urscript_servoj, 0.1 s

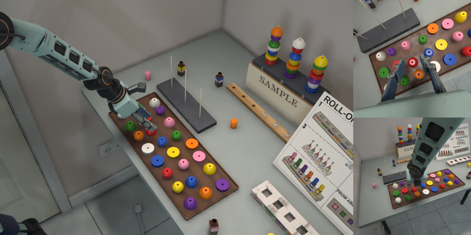R joints -18 43 -14 105 -30 7 55, 646 27 75, 48 -14 -87, -27 -96 1, 51. Torso joints 373. Camera 197 -749 1091, 39 53 -75, 80 -60 -1
servoj([-0.3210, 0.7496, -0.2372, 1.8267, -0.5239, 0.1282, 0.9560])
rq_move(162)
set_torso([0.373])

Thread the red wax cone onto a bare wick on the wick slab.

servoj([-0.3249, 0.7872, -0.2422, 1.8007, -0.5181, 0.1173, 0.9613])
